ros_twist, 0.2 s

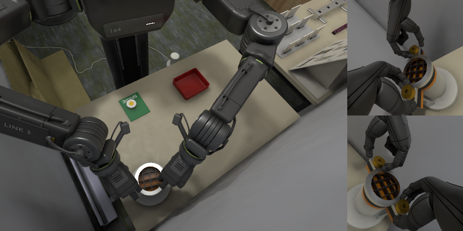R 567 -163 165, -3 -1 -100, 95 30 -3, 30, tips 13 18 104, 21 61 105, 5 61 105, -8 34 53, -18 33 49. L 585 -51 168, -1 2 -100, -47 88 2, 30, tips 12 -18 104, 20 -60 105, 5 -61 105, -8 -34 53, -18 -33 48. Base. Camera 640 -124 722, -35 24 -90, 38 92 10

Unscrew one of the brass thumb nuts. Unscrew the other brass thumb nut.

right_twist: {linear: {x: -0.001, y: 0.001, z: 0.004}, angular: {x: -0.03, y: -0.04, z: -1.75}}
right_gripper: {position: 0.030}
right_thumb: {thumb_x: 0.000, thumb_y: 0.000, thumb_z: 0.000}
right_index: {index_x: 0.000, index_y: 0.000, index_z: 0.000}
right_middle: {middle_x: 0.000, middle_y: 0.000, middle_z: 0.000}
right_ring: {ring_x: 0.000, ring_y: -0.001, ring_z: 0.008}
right_little: {little_x: 0.000, little_y: 0.000, little_z: 0.006}
left_twist: {linear: {x: 0.004, y: 0.003, z: 0.000}, angular: {x: -0.01, y: -0.01, z: -1.74}}
left_gripper: {position: 0.030}
left_thumb: {thumb_x: 0.000, thumb_y: 0.000, thumb_z: 0.000}
left_index: {index_x: 0.000, index_y: -0.005, index_z: 0.002}
left_middle: {middle_x: 0.000, middle_y: 0.000, middle_z: 0.000}
left_ring: {ring_x: 0.000, ring_y: 0.000, ring_z: 0.006}
left_little: {little_x: 0.001, little_y: 0.000, little_z: 0.005}
cmd_vel: {linear: {x: 0.000, y: 0.000}, angular: {z: 0.00}}
